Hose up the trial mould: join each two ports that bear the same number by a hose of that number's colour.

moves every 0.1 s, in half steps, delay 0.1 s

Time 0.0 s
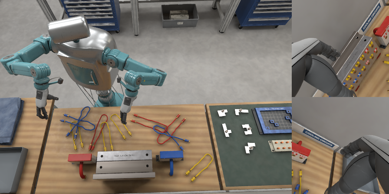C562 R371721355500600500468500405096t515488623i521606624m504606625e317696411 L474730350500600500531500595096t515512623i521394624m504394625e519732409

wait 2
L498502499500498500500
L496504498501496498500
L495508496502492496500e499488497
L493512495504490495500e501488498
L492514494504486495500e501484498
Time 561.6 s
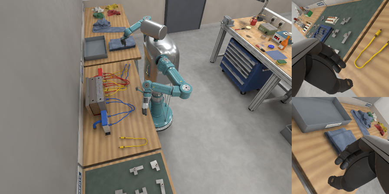C549 R430764684500600500444500583028t515526624i521568625m504568625e501708710 L492763439500600499510501599028t515474625i521432626m504432625e567719451

hold
hold
hold
hold
hold
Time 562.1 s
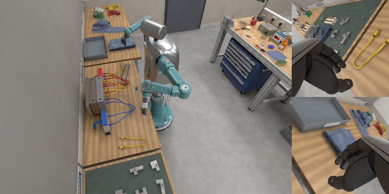C549 R430764684500600500444500583028t515526624i521568625m504568625e501708710 L492763439500600499510501599028t515474625i521432626m504432625e567719450

hold
L477508481
L449514461500498503500
L423522442499496504500
L409526432499496504500
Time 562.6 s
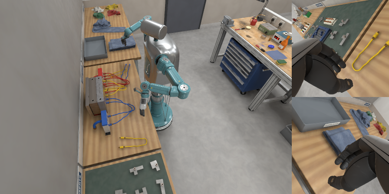C549 R431764684500600500444500583028t515526624i521568625m504568625e501708710 L485766434499600500509500600028t515474625i521432626m504432625e558716446

L402528427499496504500
L403526425498496506500
L407524428
L416524435498498503500
L431520448498498503500e428484497
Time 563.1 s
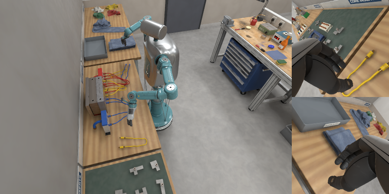C549 R430764684500600500444500583028t515526624i521568625m504568625e501708710 L460772415496600499506501600028t515474625i521432626m504432625e534709442

L448514463499498504500e444488502
L471504479e472492502
hold
hold
hold
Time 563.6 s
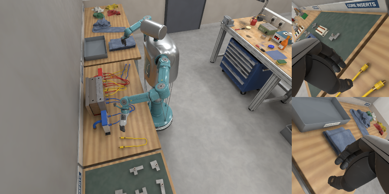C549 R430764684500600500444500583028t515526624i521568625m504568625e501708710 L451775409494600499505501600028t515474625i521432626m504432625e526707442

hold
hold
L501502498
hold
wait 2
L497526500499498504500
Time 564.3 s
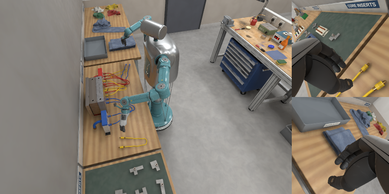C549 R431764684500600500444500583028t515526624i521568625m504568625e501708710 L451775408494600499505501600028t515474625i521432626m504432625e526708442

L495554504
L493574503499498504500
L492578501
L493576500
L493574500
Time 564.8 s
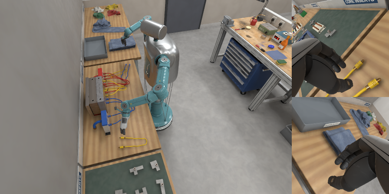C549 R430764684500600500444500583028t515526624i521568625m504568625e501708710 L449791409491600499503502600028t515474625i521432626m504432625e520712443

L493574500
L493576500
L494576498
L494574498
L493564500
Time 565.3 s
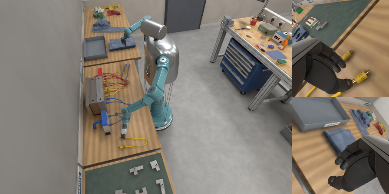C549 R430764684500600500444500583028t515526624i521568625m504568625e501708710 L448811409491600499503502600028t515474625i521432626m504432625e510721446

L494552501
L497530500
hold
hold
Lt500497500i500503500m500502501
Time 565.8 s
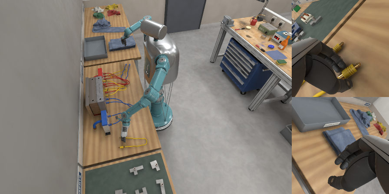C549 R431764684500600500444500583028t515526624i521568625m504568625e501708710 L447819409491600499503502600028t515474624i521432626m504432625e506725448

L501504498t500495500i500506500m500504501
hold
Lt500495500i500506500m500505500
Lt500496500i500506500m500505500
L500506503t500495500i500506500m500505500
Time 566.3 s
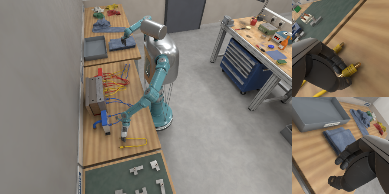C549 R431764684500600500444500583028t515526624i521568625m504568625e501708710 L447819408491600498503502600017t515469625i521439626m504437625e506725448

Lt500501500i500501499m500505500
Lm500505500
Lm500505500
Lt500499500m501500500
Lt502483495i500511497m500503498
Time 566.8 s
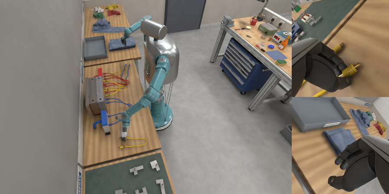C549 R431764684500600500444500583028t515526624i521568625m504568625e501708710 L447819408491600498503502600015t515470625i521439625m504442625e506725448

Lt503468487i499520492m500508496
Lt505460480i499526488m500513494
hold
L503506500
L503508500t506462480i500527487
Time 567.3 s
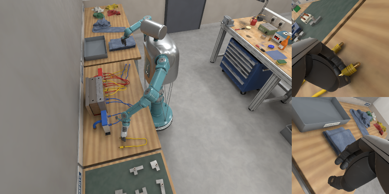C549 R431764684500600500444500583028t515526624i521568625m504568625e501708710 L446820409491600498503502600010t515466624i519440625m503442624e506725448

hold
hold
hold
L503486500
L503460500
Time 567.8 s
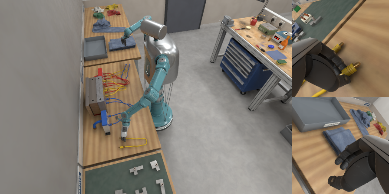C549 R430764684500600500444500583028t515526624i521568625m504568625e501708710 L447819409491600499503502600010t515466624i521440625m503442625e507725448

L501438498t505461480m502514494
L500428503502500501500
L500416503503500502500e541456485
L502404504502502504500e548452485
L506394512504506508500
